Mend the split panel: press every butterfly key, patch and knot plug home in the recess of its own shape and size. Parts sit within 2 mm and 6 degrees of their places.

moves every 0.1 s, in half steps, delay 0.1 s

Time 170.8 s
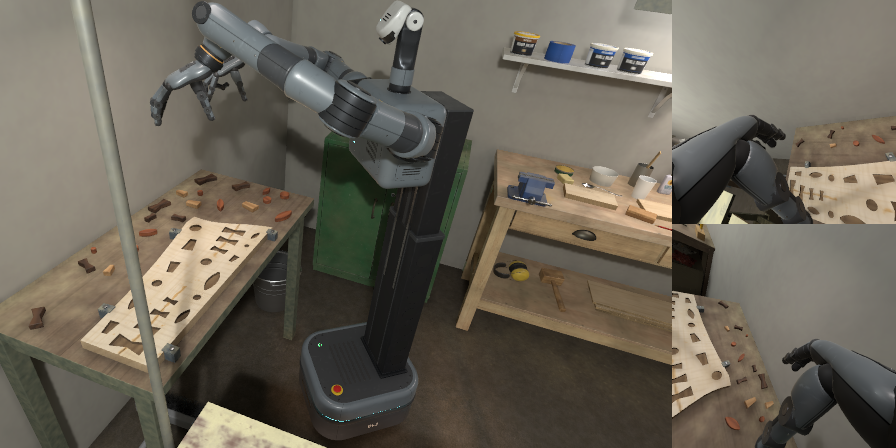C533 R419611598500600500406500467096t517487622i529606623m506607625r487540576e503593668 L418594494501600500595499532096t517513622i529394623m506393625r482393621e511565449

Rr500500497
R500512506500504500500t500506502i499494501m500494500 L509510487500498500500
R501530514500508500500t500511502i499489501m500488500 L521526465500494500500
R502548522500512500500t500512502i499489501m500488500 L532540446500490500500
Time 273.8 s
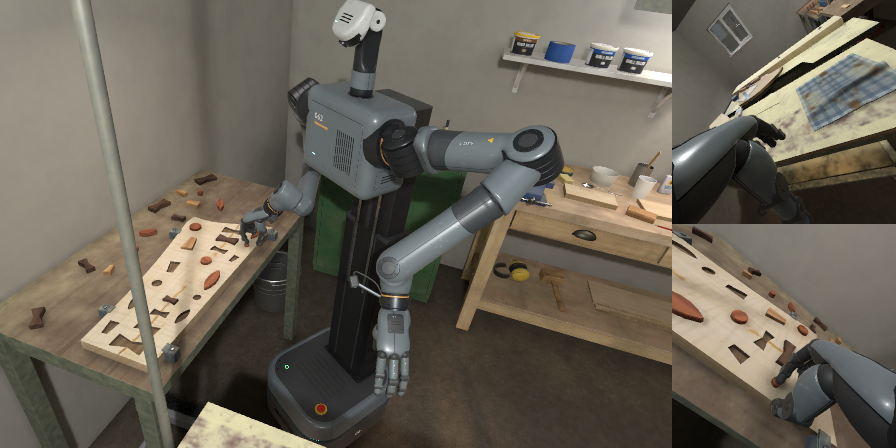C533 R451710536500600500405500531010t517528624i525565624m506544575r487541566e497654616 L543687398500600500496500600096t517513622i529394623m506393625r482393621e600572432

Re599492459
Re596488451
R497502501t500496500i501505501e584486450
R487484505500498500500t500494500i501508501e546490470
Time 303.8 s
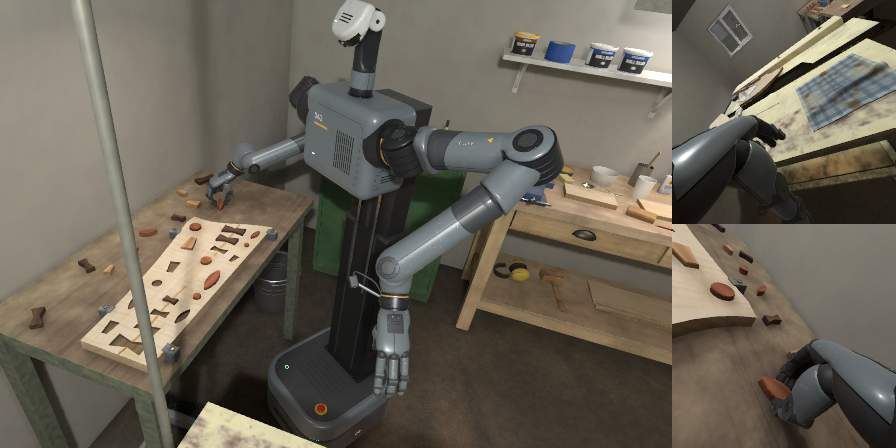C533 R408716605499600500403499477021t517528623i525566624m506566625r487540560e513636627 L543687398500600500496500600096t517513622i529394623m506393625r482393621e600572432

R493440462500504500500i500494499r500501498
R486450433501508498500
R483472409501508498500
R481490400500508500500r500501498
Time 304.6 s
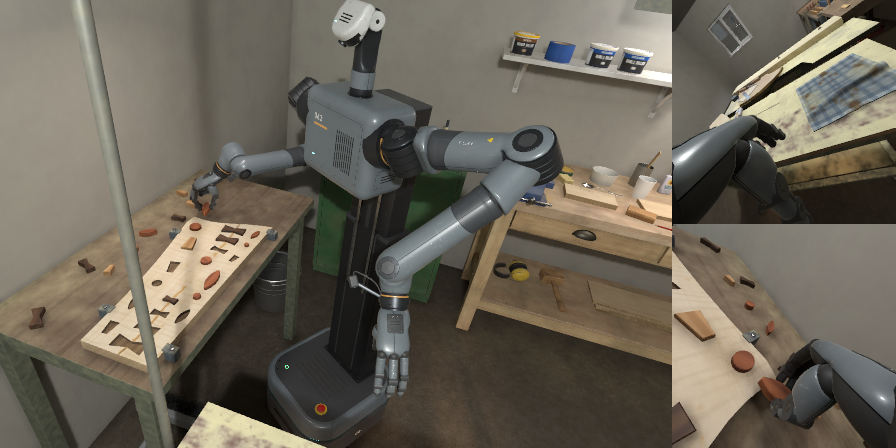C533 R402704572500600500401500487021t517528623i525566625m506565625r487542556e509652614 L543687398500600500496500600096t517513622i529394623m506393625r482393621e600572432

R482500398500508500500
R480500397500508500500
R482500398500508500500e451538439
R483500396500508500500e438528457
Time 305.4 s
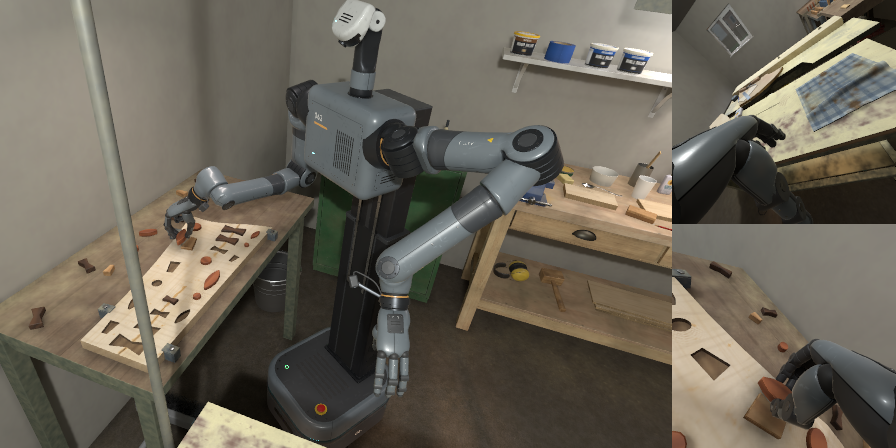C533 R394704526500600499400500500021t517528623i525566625m506565625r487542556e486669589 L543687398500600500496500600096t517513622i529394623m506393625r482393621e600572432

R482498398500508500500e428502441
R482500398500510500500e430498436
R481500400500510500500e428492435
R484500399498508499500e434486431
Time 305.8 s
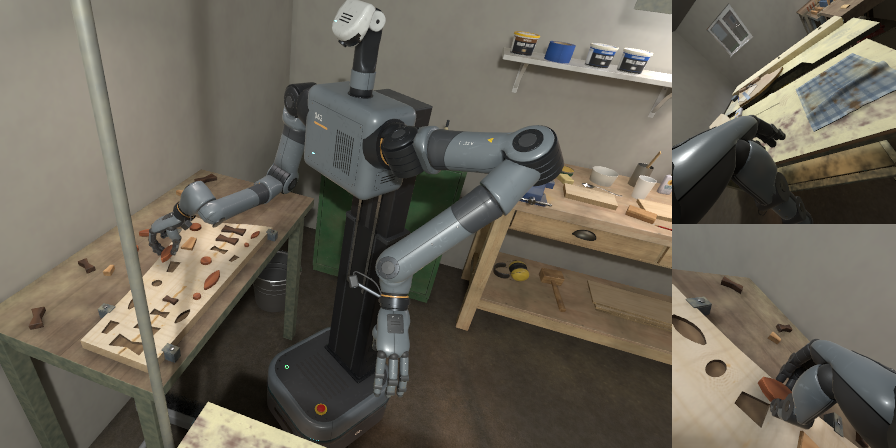C533 R390704504500600500400500508021t517528623i525566625m506565625r487542556e470670575 L543687398500600500496500600096t517513622i529394623m506393625r482393621e600572432

R484500399498506499500e435478429
R482500398500506500500e434470427
R481498400499508502500e438464422
R483498400497508501500e441456421
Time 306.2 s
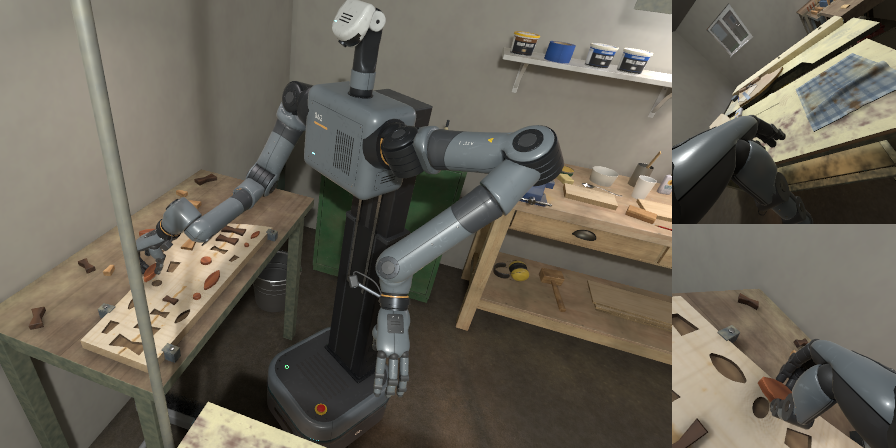C533 R386704481500600500401500514021t517528623i525566625m506565625r487542556e455665559 L543687398500600500496500600096t517513622i529394623m506393625r482393621e600572432

R486504413500506500500e448452431
R488508433500504500500e457454444
R492516464e473470468
R496524489498502499500e490488489
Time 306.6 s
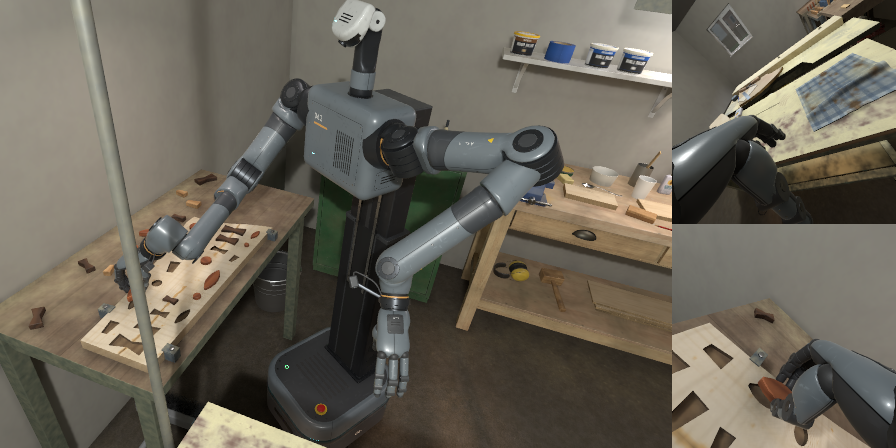C533 R383706463500600500402500518021t517528623i525566625m506565625r487542556e444655544 L543687398500600500496500600096t517513622i529394623m506393625r482393621e600572432

R500518500
hold
hold
hold
hold
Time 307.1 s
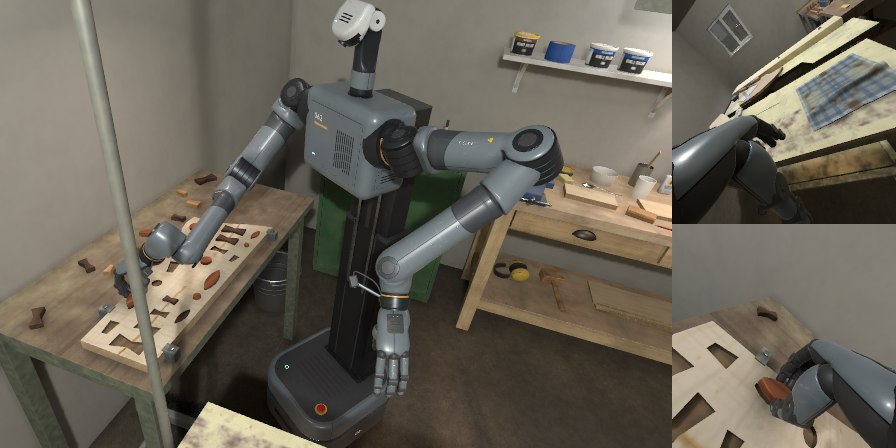C533 R383709463501600500402501519021t517528623i525566625m506565625r487542556e443653542 L543687398500600500496500600096t517513622i529394623m506393625r482393621e600572432

hold
hold
R502502501501496503500
R502506501501492507500
R500508500
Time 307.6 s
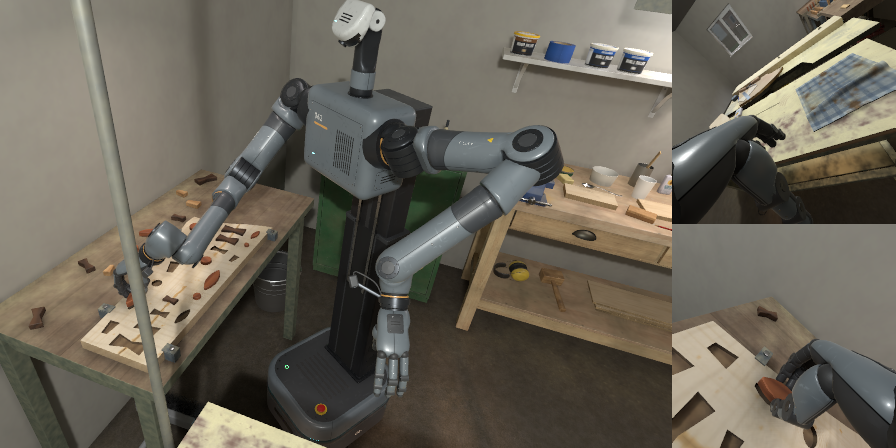C533 R383709463500600500402500518021t517528623i525566625m506565625r487542556e443653542 L543687398500600500496500600096t517513622i529394623m506393625r482393621e600572432

R500506500
R500506500
R500508500t500511498i500494498m500494498r500501500
R501506498
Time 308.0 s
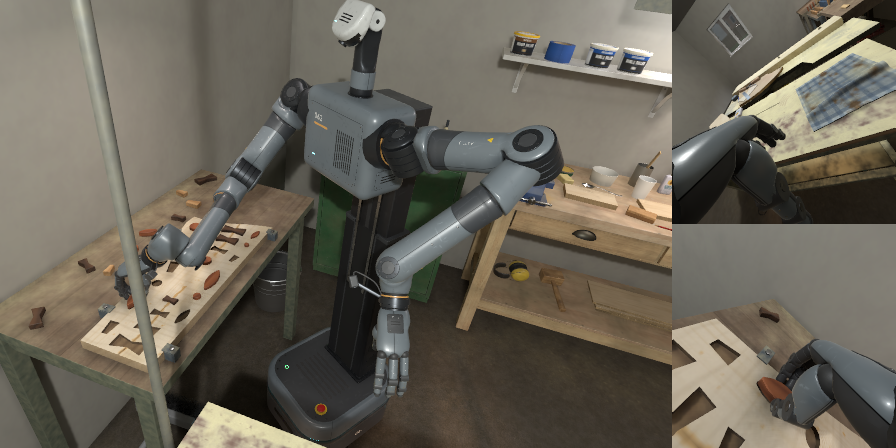C533 R383711463498600500401498515021t517528623i525566625m506565625r487542556e443654543 L543687398500600500496500600096t517513622i529394623m506393625r482393621e600572432

hold
hold
hold
hold
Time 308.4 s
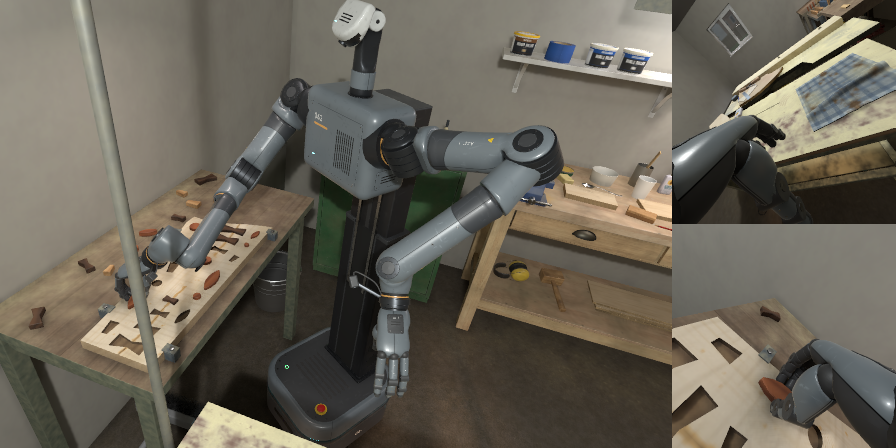C533 R383711463498600500401498515022t516527624i525565624m506565624r486543556e443654543 L543687398500600500496500600096t517513622i529394623m506393625r482393621e600572432

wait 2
Rt500506498i500497499m500497499
R499500502t500499500i500499500m500499500
Ri500501500m500501500
Rt500499500i500502500m500502500
R500498500t500499500i500503500m500503500
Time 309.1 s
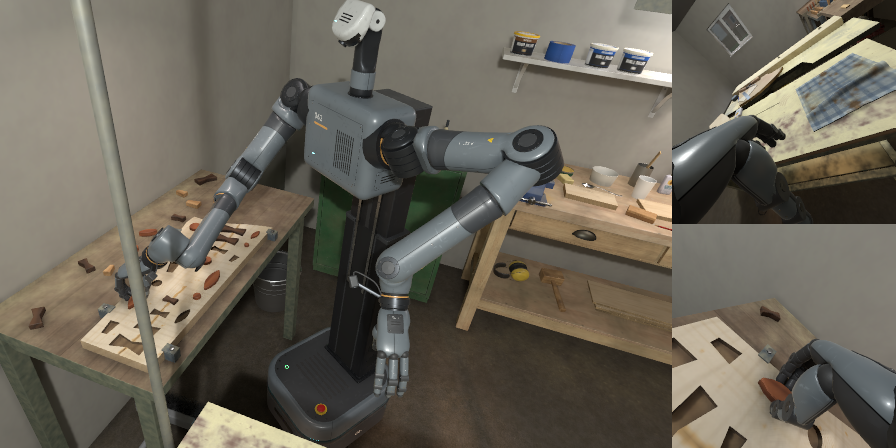C533 R383711463498600500401498515024t516525624i525566624m506565625r486543556e443654543 L543687398500600500496500600096t517513622i529394623m506393625r482393621e600572432

R500494500t500498500i500503500m500503500
R500486500t500496500i500504500m500504500
R504482500t500497500i500502500r500499505
R519484497499500497500i500502500
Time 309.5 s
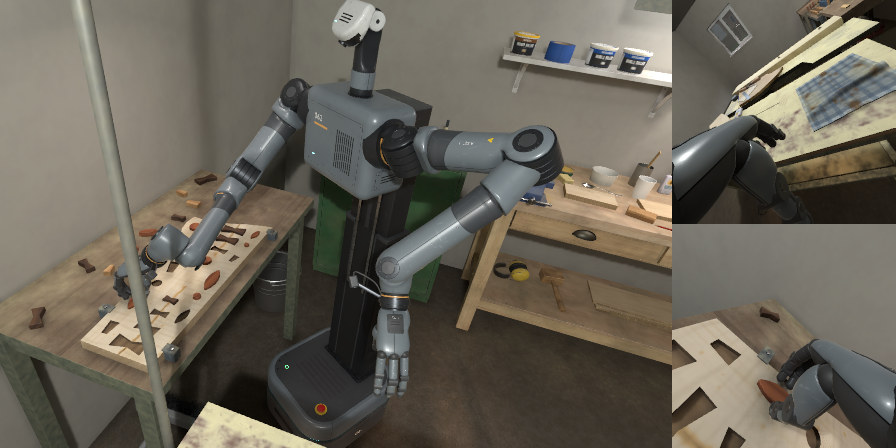C533 R383710463498600500401498515029t516524624i526569624m506569625r486543556e443654543 L543687398500600500496500600096t517513622i529394623m506393625r482393621e600572432

R530490496500500496500m500501500r500499505
R526498496500500496500r500499505
R517508497r500499505
R507516499r500499504
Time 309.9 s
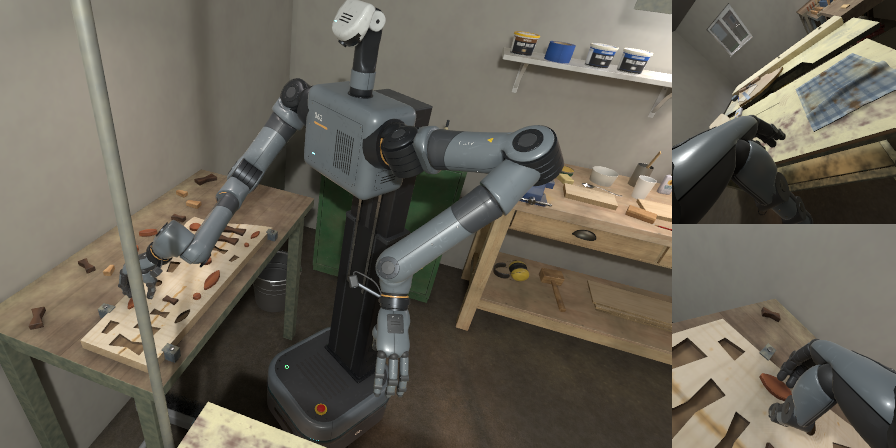C533 R388708462500600500401500515033t516522624i526571624m506571625r487542562e444655544 L543687398500600500496500600096t517513622i529394623m506393625r482393621e600572432

R502518501
R500510500r500499501
hold
hold
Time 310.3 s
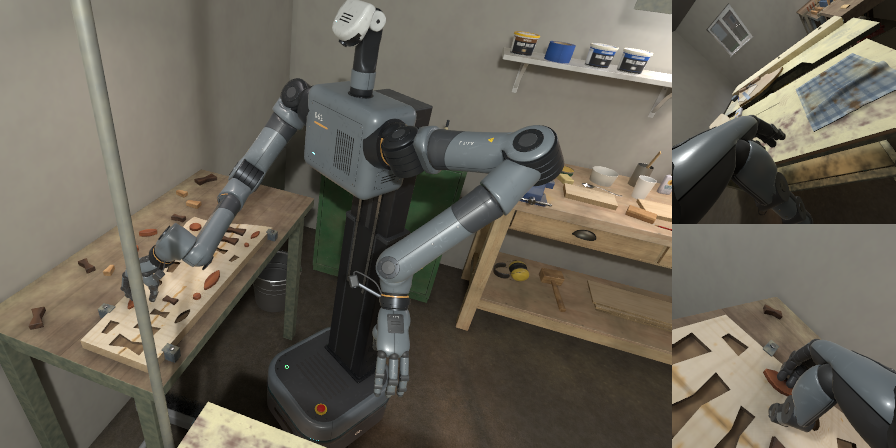C533 R389710462500600500401500515033t516522624i526571624m506571624r487541566e445655543 L543687398500600500496500600096t517513622i529394623m506393625r482393621e600572432

Ri500500501
R499504502t501502500i500499501m500499501
R492486508t501504499i500500501m500499500
R481470518t501509498i500497499m500496499r500500498
R458474536498502499500t500501500i500499500m500499500r500500501
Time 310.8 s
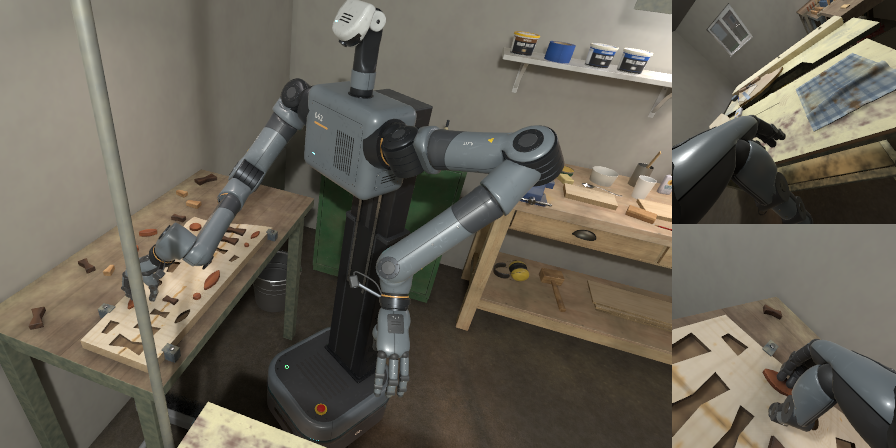C533 R388709463500600500401500515031t517523624i526571625m506570625r487540566e445655544 L543687398500600500496500600096t517513622i529394623m506393625r482393621e600572432

R438490556t500498501r500500501e472494538
R427498566500502500500
R424500567500502500500m500501500
R425502565500504500500
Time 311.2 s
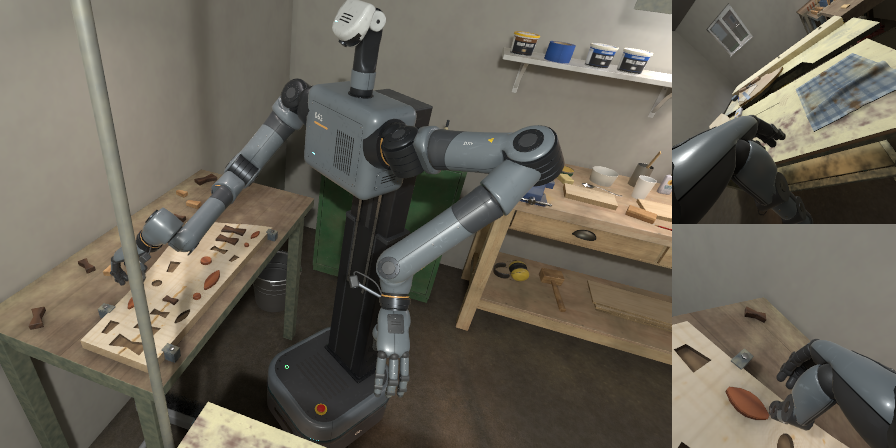C533 R376705473500600499401500517029t517524624i526570625m506569625r487540567e440654552 L543687398500600500496500600096t517513622i529394623m506393625r482393621e600572432

R426500563
R428500564500502500500
R430502563500502500500
R439510554500502500500
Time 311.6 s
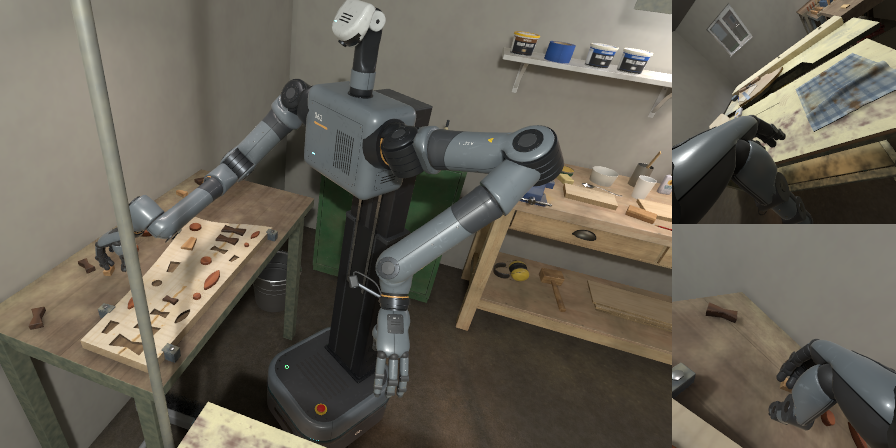C533 R360705487501600499402501519030t517524624i526570625m506570625r487540567e435652559 L543687398500600500496500600096t517513622i529394623m506393625r482393621e600572432

R453520541500504500500e485488509
R475528522
R493528506
R501516498
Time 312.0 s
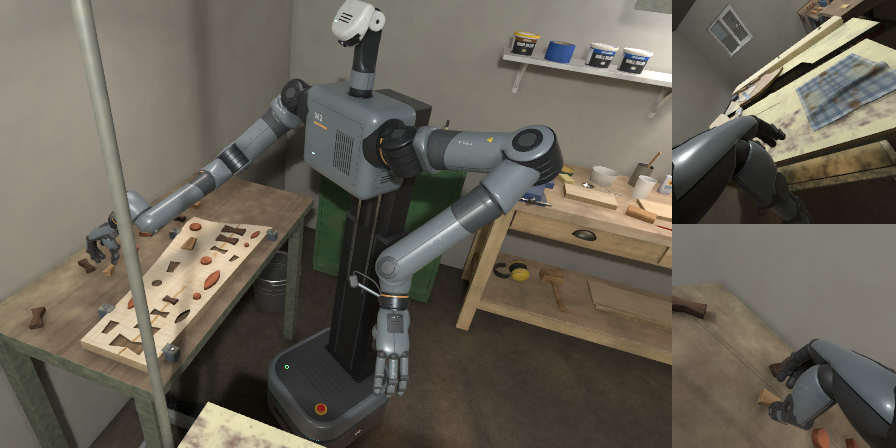C533 R349709497501600499402501521030t517524624i526570625m506570625r487540567e432650561 L542687398500600500496500600096t517513622i529394623m506393625r482393621e600572432

hold
hold
hold
hold
hold
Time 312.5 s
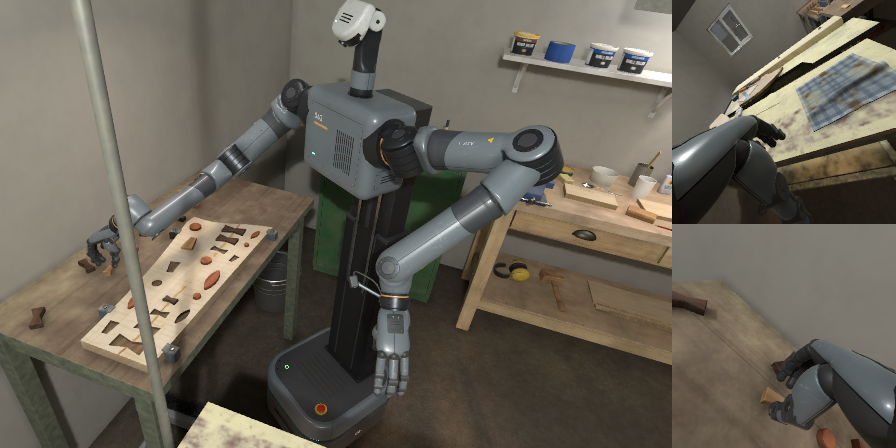C533 R349711496500600499402501521030t517524624i526570625m506570625r487540567e433650560 L543687398500600500496500600096t517513622i529394623m506393625r482393621e600572432

hold
R501510503
R501520503t500504500i500496500m500497500
R501526503t500509500i499490500m500492500
R500524500t500511500i499493500m500489500
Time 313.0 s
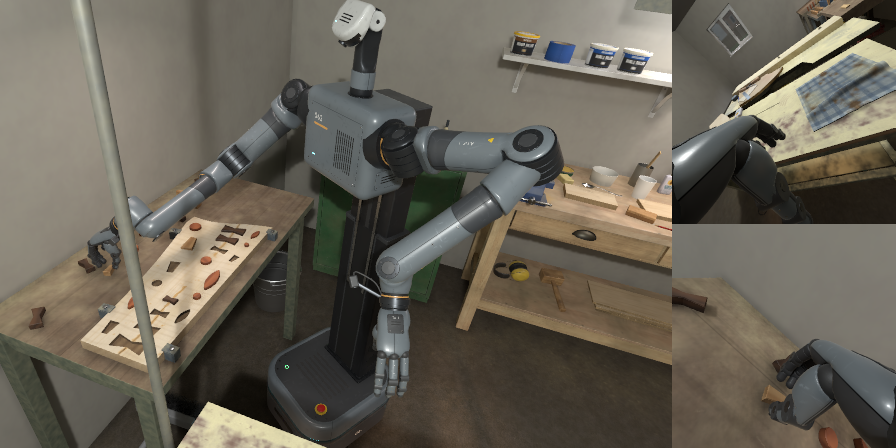C533 R349714497501600499402501521029t517524624i526569625m506570625r487540567e433651559 L543687398500600500496500600096t517513622i529394623m506393625r482393621e600572432

R500516500t500505500i499493500m500495500
R500506500t500500499i500498500m500495500
Rt500505498i500495498m500499499r500500499
Rt501511497i499493498m500497498r500500497
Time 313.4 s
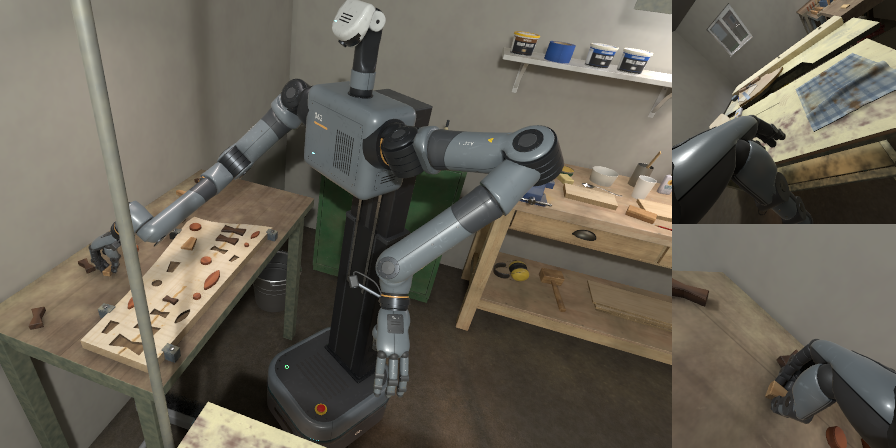C533 R349717497500600499402501521015t517530624i525562626m506562625r487540567e434651558 L543687398500600500496500600096t517513622i529394623m506393625r482393621e600572432

Rt502515495i499492497m500496497
Rt502514496m500496498r500500497
Rr500500497
Rm500495498r500500497
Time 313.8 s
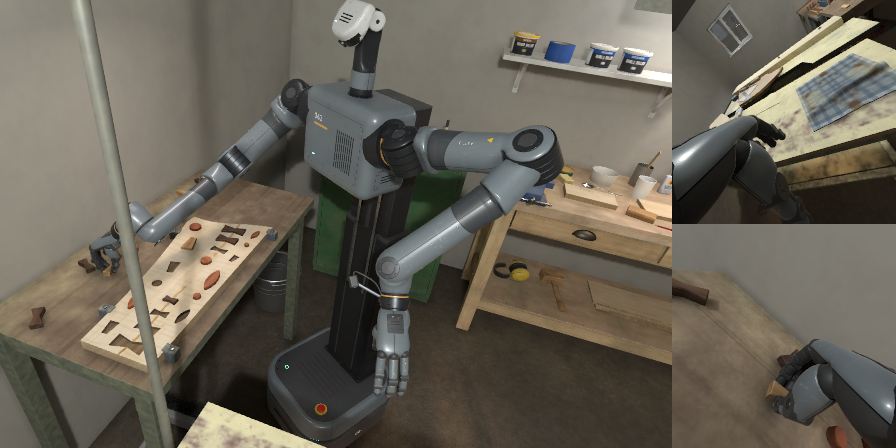C533 R350717497501600499402501521013t517532623i525561625m506561624r487540564e434651558 L543687398500600500496500600096t517513622i529394623m506393625r482393621e600572432

Rr500500497
hold
R500496500r500500497
R502472501500494500500
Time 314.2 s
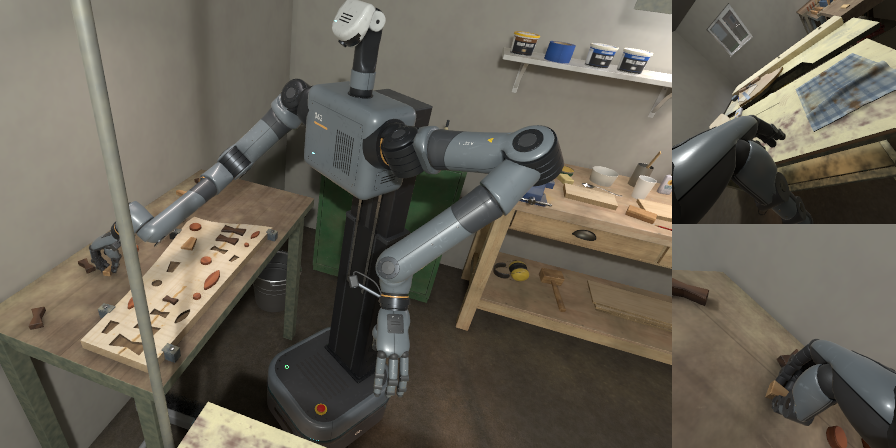C533 R350717497501600499402501521013t517532623i525561625m506561624r487540561e434651558 L543687398500600500496500600096t517513622i529394623m506393625r482393621e600572432

R504448502500482500500
R520442504500464500500r500501498
R541450512500446500500e501500592
R561468516500438500500e507496602
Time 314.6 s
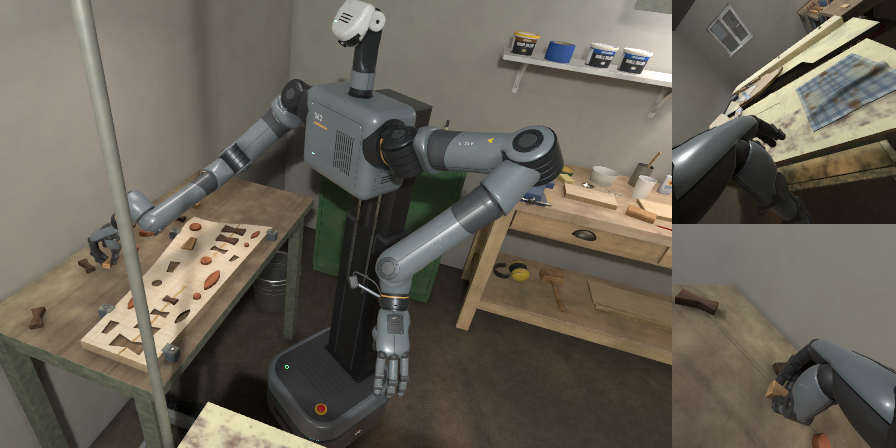C533 R351708497500600499400500506013t517532623i525561625m506561624r487540558e433651566 L543687398500600500496500600096t517513622i529394623m506393625r482393621e600572432

R573488517501436498500r500502499e515494599
R578500517499436497500e516488592
R580502518499436497500e514478587
R578502517499436497500e508466580
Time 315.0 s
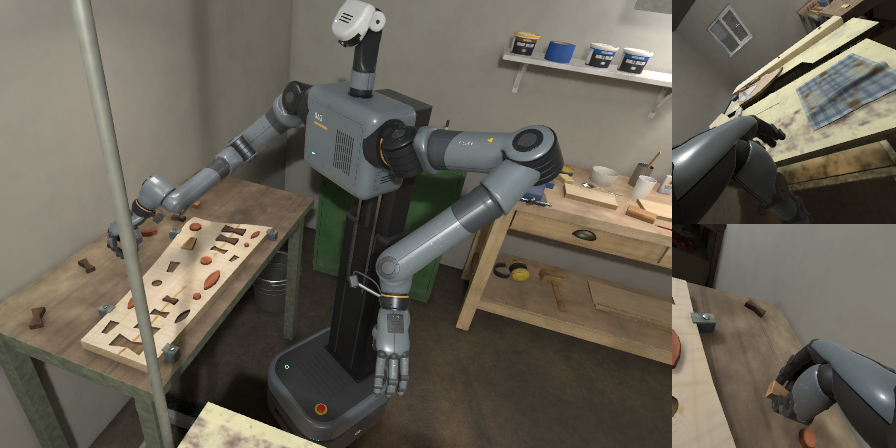C533 R366704501500600500409500460013t517532623i525561625m506561624r486542556e436650588 L543687398500600500496500600096t517513622i529394623m506393625r482393621e600572433

R576502516499436497500e500458570
R573502517498438499500e495450561
R573502517498438499500e488442552
R572500519499436497500e481436542
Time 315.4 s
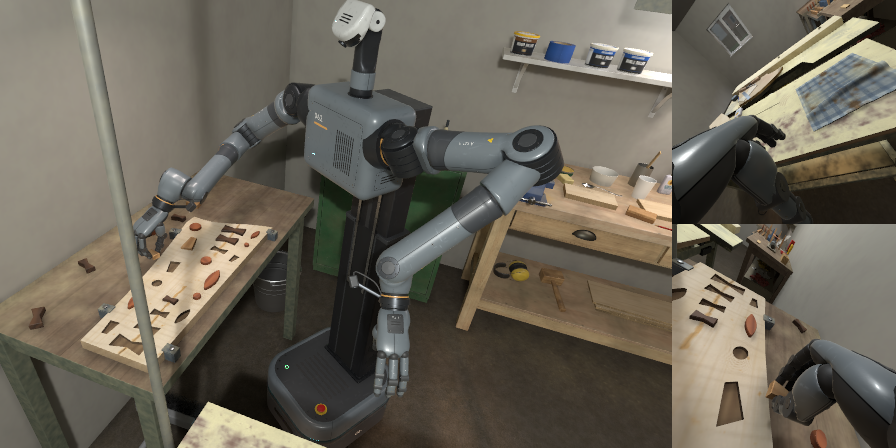C533 R383704504500600500438499422013t517532623i525561625m506561624r486543556e436641604 L543687398500600500496500600096t517513622i529394623m506393625r482393621e600572432

R571500518501436498500
R571502517501436498500
R571500517499436497500
R573500517499436497500
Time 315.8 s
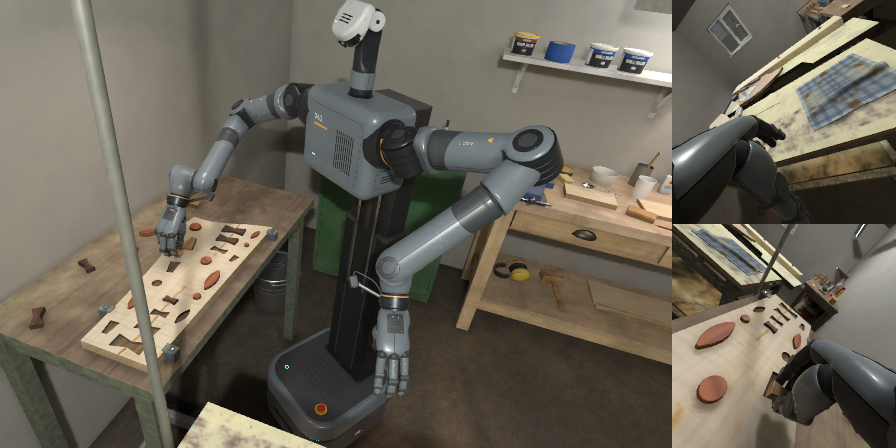C533 R399704508500600500481500402013t517532623i525561625m506561624r486543556e432628611 L543687398500600500496500600096t517513622i529394623m506393625r482393621e600572433

R573500517501438498500
R575500518500438500500
R577500519500436500500
R581500519501436498500
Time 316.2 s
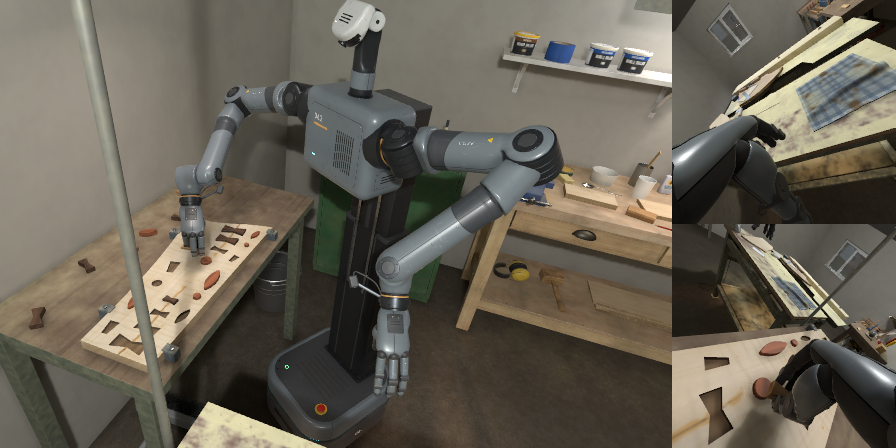C533 R415704512499600500529500404013t517532623i525561625m506561624r486543556e428618612 L543687398500600500496500600096t517513622i529394623m506393625r482393621e600572433

R582500517501438498500
R578502517501444498500
R568504515501452498500
R540514509501466498500
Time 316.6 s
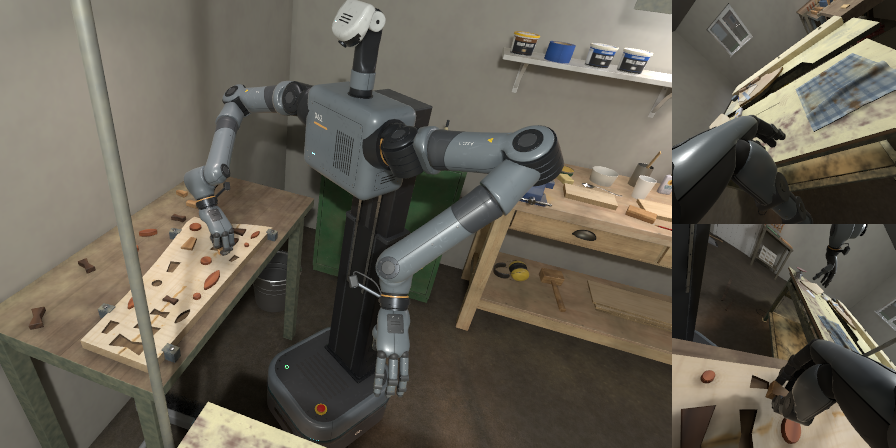C533 R433704516499600500569500427013t517532623i525561625m506561624r486543556e427618610 L543687398500600500496500600096t517513622i529394623m506393625r482393621e600572433

R514524502500480500500
R502518501
R500506500
hold
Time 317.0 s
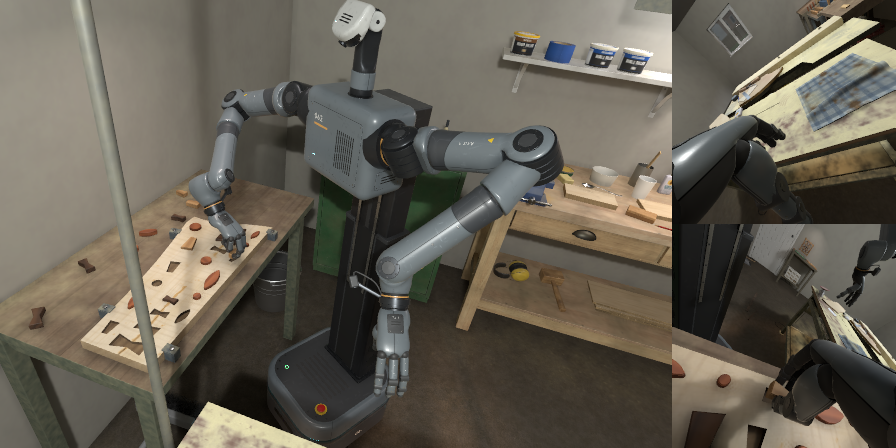C533 R439708517500600500580500440013t517532623i525561625m506561624r486543556e427622608 L543687398500600500496500600096t517513622i529394623m506393625r482393621e600572433

hold
hold
hold
Rt503513497i499491498m500496499
hold
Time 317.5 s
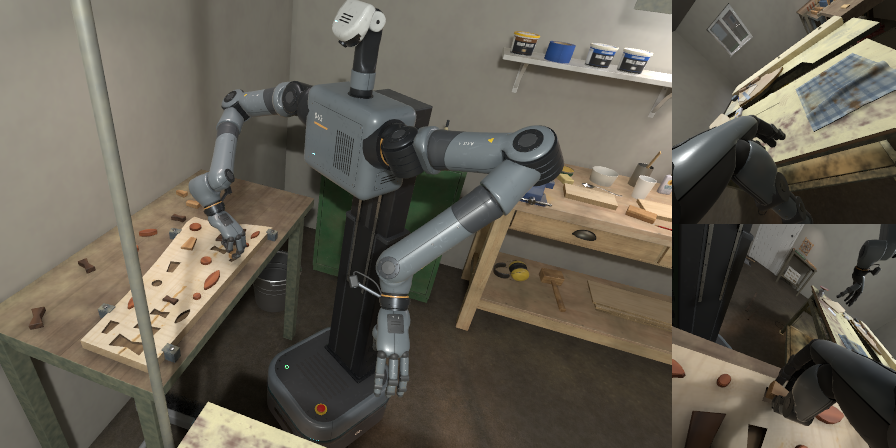C533 R439708517500600500580500440013t517532623i525561625m506561624r486543556e427622608 L543687398500600500496500600096t517513622i529394623m506393625r482393621e600572433

hold
hold
R498502499501492498500
R498504499500486496500
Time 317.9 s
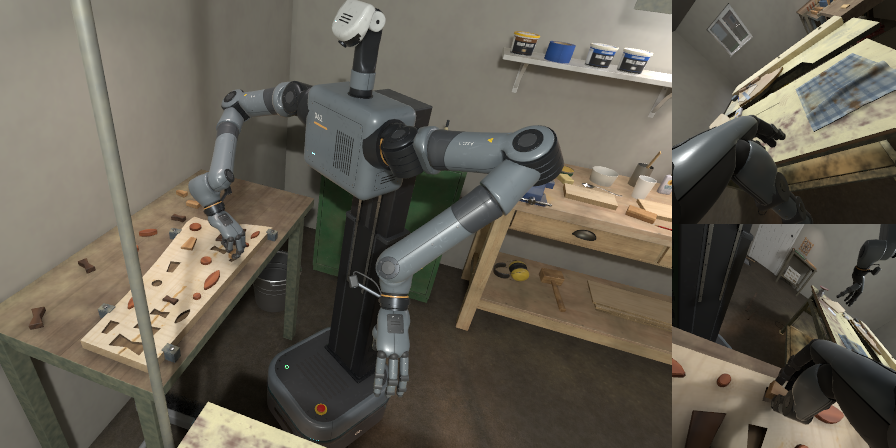C533 R439708517500600500580500440013t517532624i525562626m506561624r486543556e427622608 L543687398500600500496500600096t517513622i529394623m506393625r482393621e600572433

R498506499499490497500
R498506499
R500506500
R502506501
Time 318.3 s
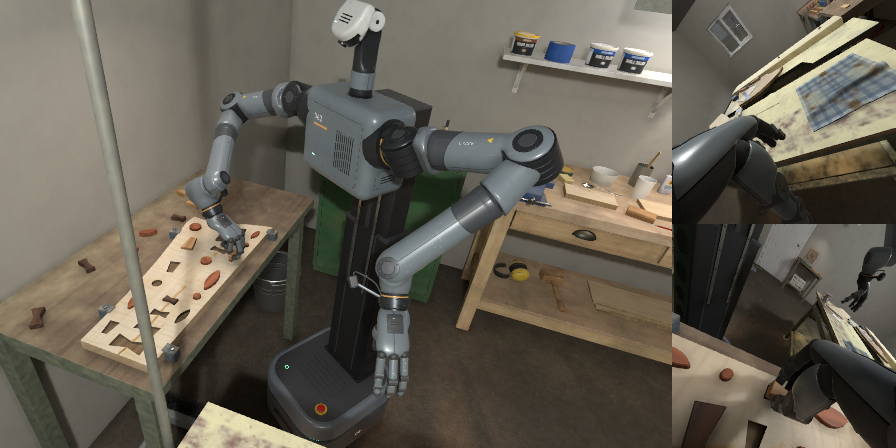C533 R438709517501600500584499446013t517532624i525562626m506561624r486543556e427623606 L543687398500600500496500600096t517513622i529394623m506393625r482393621e600572433

R502508501
R500510500
hold
hold
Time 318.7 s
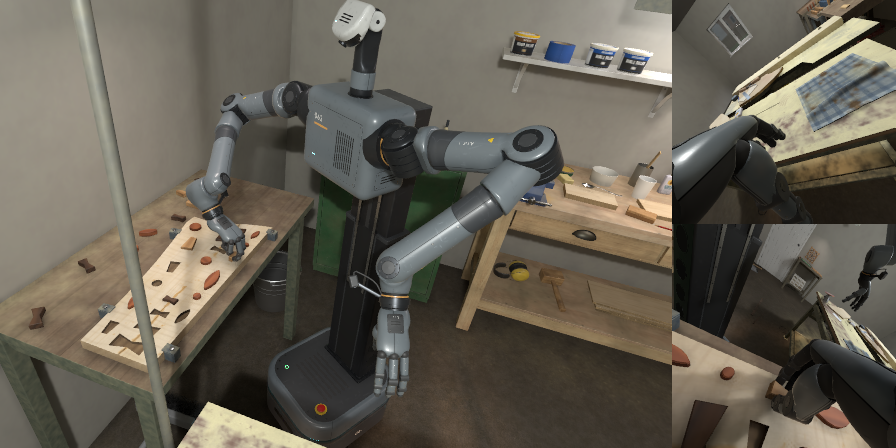C533 R438711517501600499584499446013t517532624i525562626m506561625r486543556e427624606 L543687398500600500496500600096t517513622i529394623m506393625r482393621e600572433

hold
hold
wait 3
R500502500t501506498i500495498m500498499
Rt499500500i500499500m500499500
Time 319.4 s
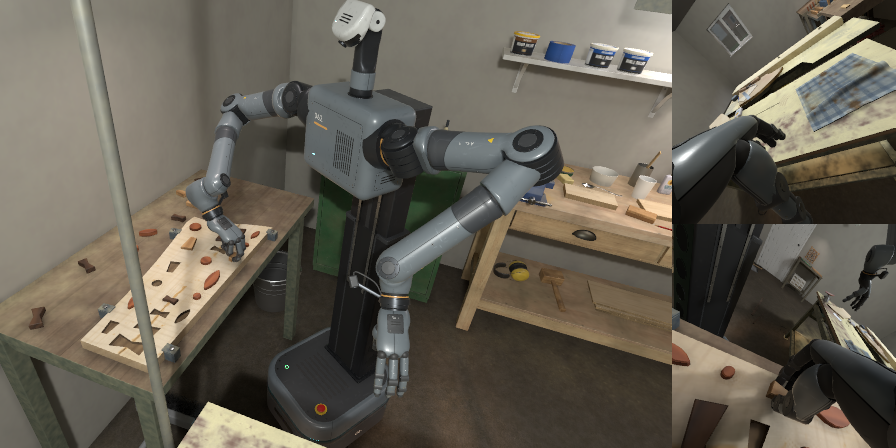C533 R438711517501600500584499446013t517532624i525562626m506561625r486543556e427625606 L543687398500600500496500600096t517513622i529394623m506393625r482393621e600572433

Rt500499500i500501500m500501500
R500498500t500499500i500502500m500502500
R500496500t501498500i500503500m500503500
R500494500t501498500i500503500m500503500
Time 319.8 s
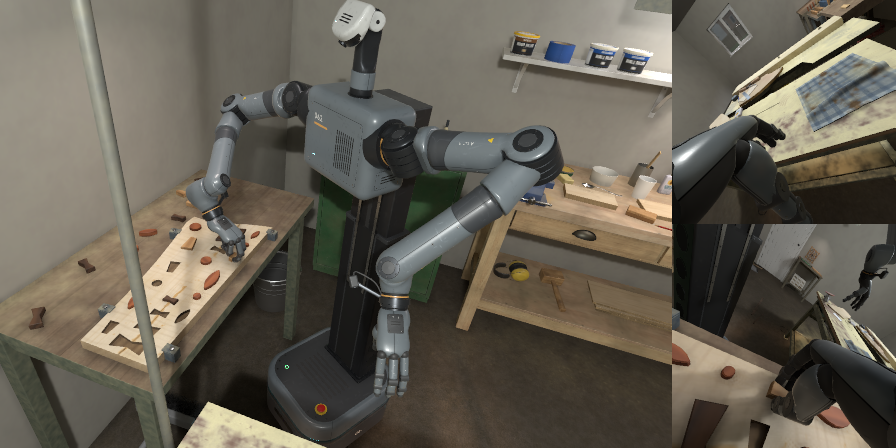C533 R438711517501600500584499446016t517530624i525563626m506563625r486543556e427625606 L543687398500600500496500600096t517513622i529394623m506393625r482393621e600572433

R499488502t500495500i501506500m500505500r500499504
R497482503t500497500i500504499m500503500r500499505
R488482508i500502499m500502500r500499505
R481488513499500502500r500499505
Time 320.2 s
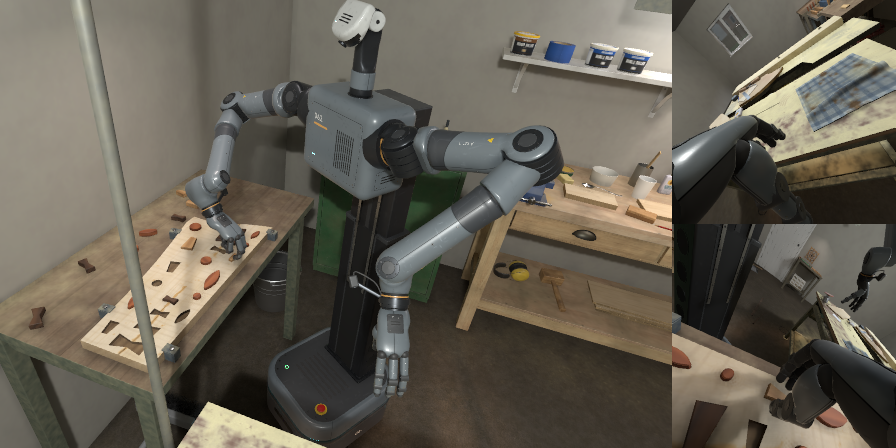C533 R438708517501600500584499446025t517526624i525568625m506567625r487542560e427623606 L543687398500600500496500600096t517513622i529394623m506393625r482393621e600572433

R484500512i500499500r500499505
R490510509r500499504
R496514505502500501500r500499503
R499516502
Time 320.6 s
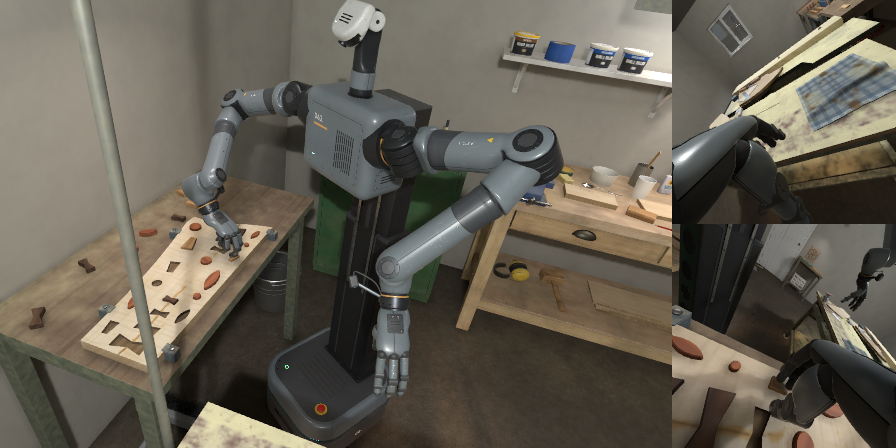C533 R435708520500600499584499446025t517526624i525568625m506567625r487540566e427621608 L543687398500600500496500600096t517513622i529394623m506393625r482393621e600572433

R500512500r500500501
hold
Rm500501500
hold
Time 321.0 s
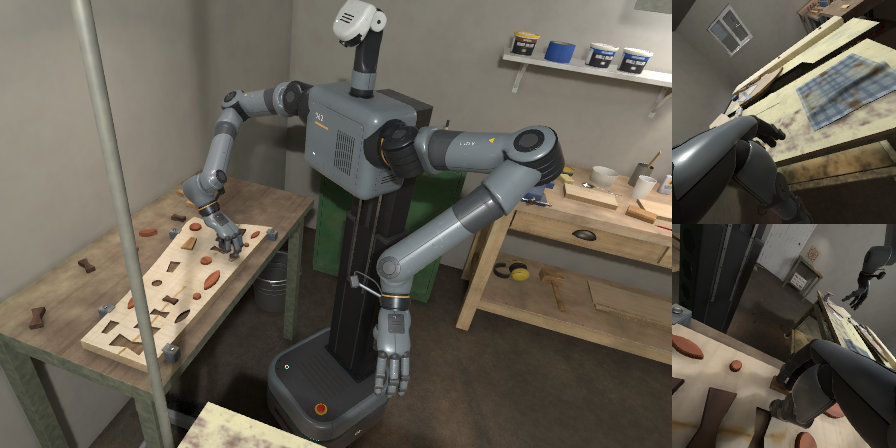C533 R435709519500600500584499446023t517526624i525566624m506566624r487540567e427622607 L543687398500600500496500600096t517513622i529394623m506393625r482393621e600572432

R497506503t500498500i500504501m500504501
R489488515499508502500t500493500i501510501m500510501
R480472530499516502500i501511500m500509500
R464476556500524500500i501506500m500505500
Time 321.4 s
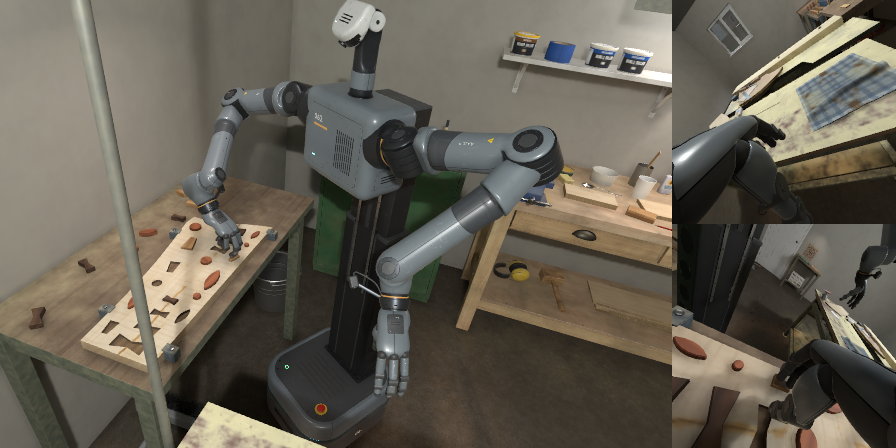C533 R433707521500600499582499442033t517523624i526572625m506572625r487540567e427620609 L543688398500600500496500600096t517513622i529394623m506393625r482393621e600572433

R451490581500532500500i500501500
R443498593500540500500i500498500m500499500
R441500594500542500500
R440502591500542500500
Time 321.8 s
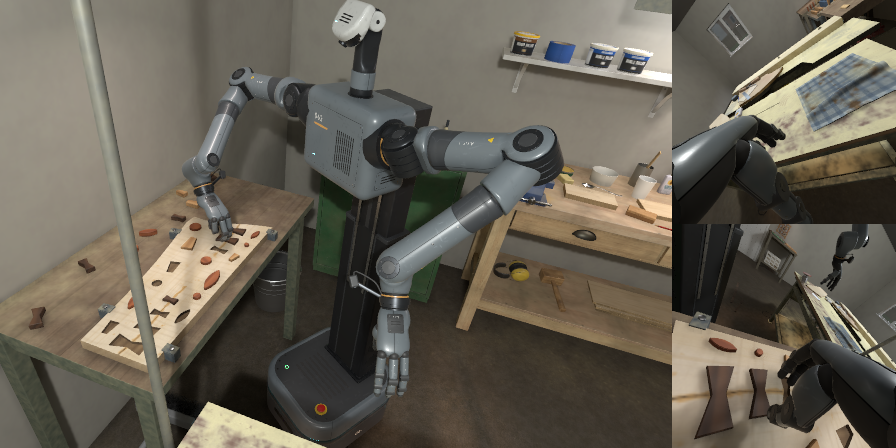C533 R422705539500600499564499423039t517520624i526575625m506575625r487540567e432605619 L543687398500600500496500600096t517513622i529394623m506393625r482393621e600572433

R440502590500544500500
R441500592502546501500
R443500593502546501500
R443500593500544500500
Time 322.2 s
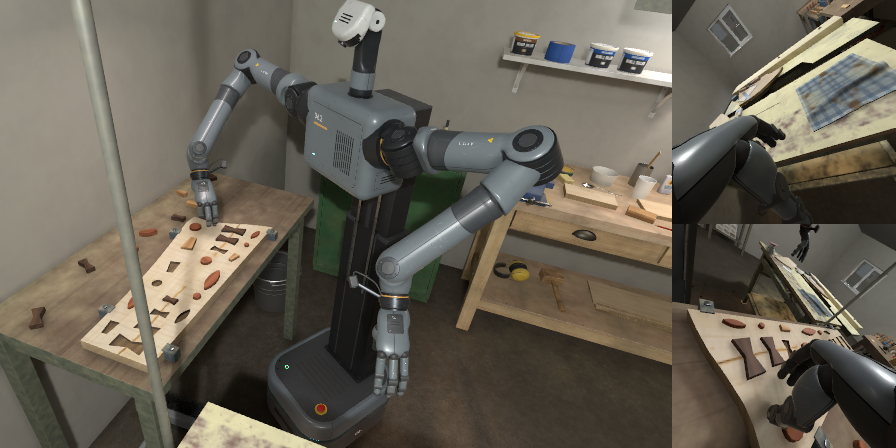C533 R409705559499600500534500406039t517519624i526575625m506575625r487540567e436591623 L543687398500600500496500600096t517513622i529394623m506393625r482393621e600572433

R443500588500544500500
R456500570500536500500
R468500552501524498500
R474500543501520498500
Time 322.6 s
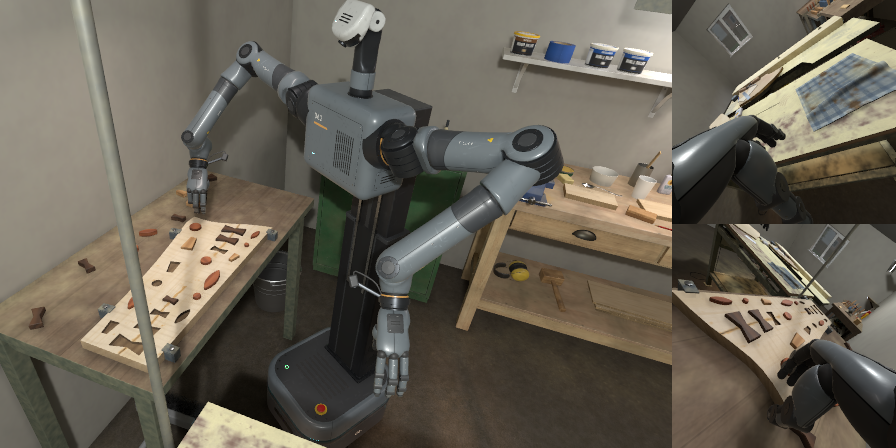C533 R398705576499600499505500400039t517519624i526574625m506575625r487540567e437585623 L543687398500600500496500600096t517513622i529394623m506393625r482393621e600572433

R473500541500520500500
R464500556500526500500
R453502580500534500500e532528532
R451508585500536500500e534538533
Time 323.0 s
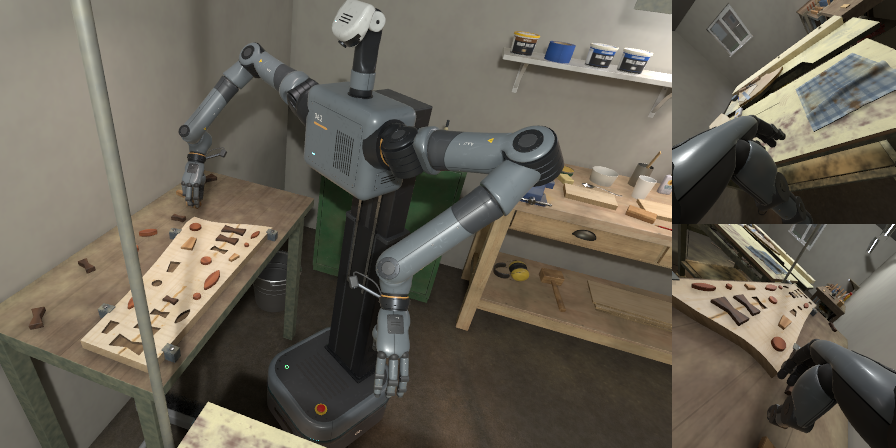C533 R390705588500600500487500401039t517519624i526574625m506575625r487540567e440586625 L543687398500600500496500600096t517513622i529394623m506393625r482393621e600572433

R457514573500534500500e529544528
R472522544500524500500e523546521
R486530516502514501500e518542514
R496524498e512530508
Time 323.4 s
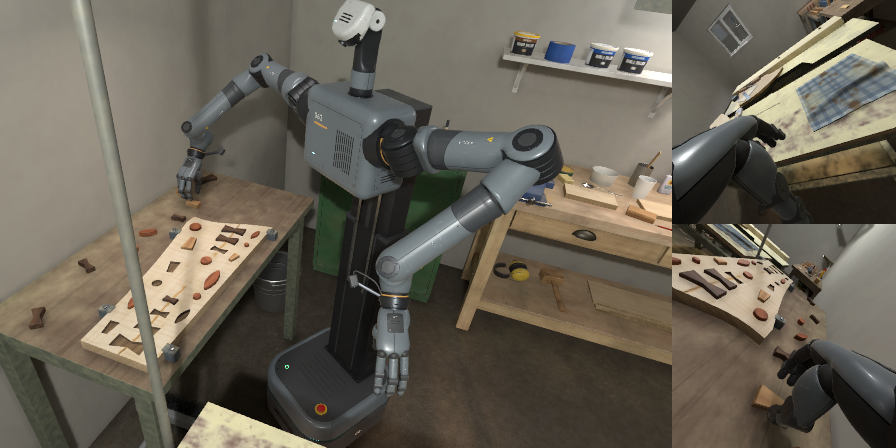C533 R383709601500600499466499406039t517519624i526574625m506575625r487540567e446595631 L543687398500600500496500600096t517513622i529394623m506393625r482393621e600572432

R502510496e505510504
R501502498499500502500e501504498
hold
hold
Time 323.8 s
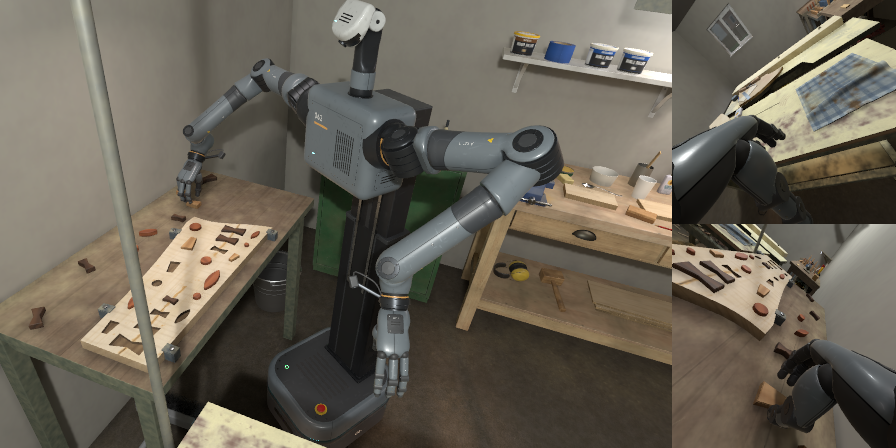C533 R382711601499600499465499407039t517519624i526574625m506575625r487540567e448599632 L543687398500600500496500600096t517513622i529394623m506393625r482393621e600572432

hold
hold
R502510501
R502520501t500503500i500497500m500497500
R502524501t500509500i499491500m500491500e509532504
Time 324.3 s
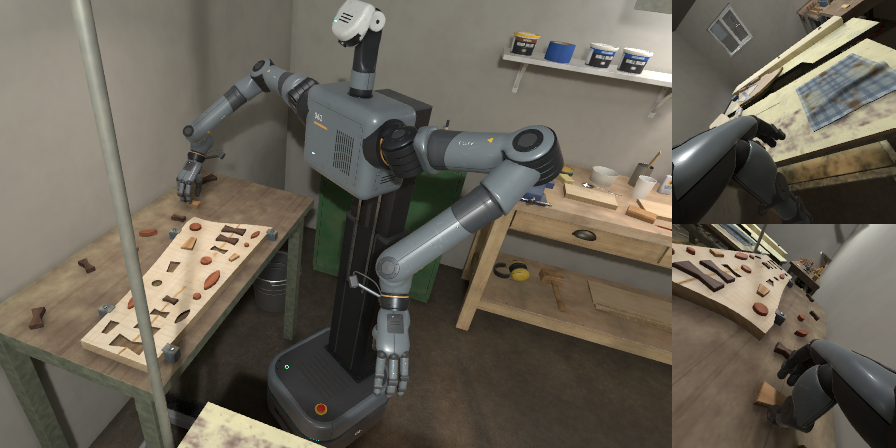C533 R382712601499600499465499406039t517519624i526574625m506575625r487540567e448600632 L543687398500600500496500600096t517513622i529394623m506393625r482393621e600572432

R502524501t500503500i500496500m500497500e509534504
R500516500t500506499i500497499m500497499r500500499e510520502
R500506500t500501500i500497500m500498500r500500499e508510501
Rt500504500i500495500m500495500r500499500e504506502
